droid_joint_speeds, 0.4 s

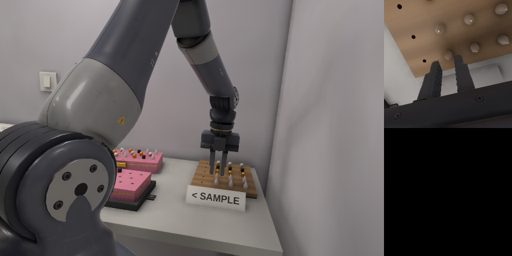R joints 0 39 86 1 55 -24, 525 3 922, 0 1 -100, 40 -92 -1, 21. Torso joints 507. Base. Camera -51 -260 1174, 83 52 -19, 54 -84 6

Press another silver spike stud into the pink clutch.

[0.01, 0.01, 0.00, 0.00, 0.00, -0.01, 0.81, 0.000, 0.000, 0.000, 0.000]
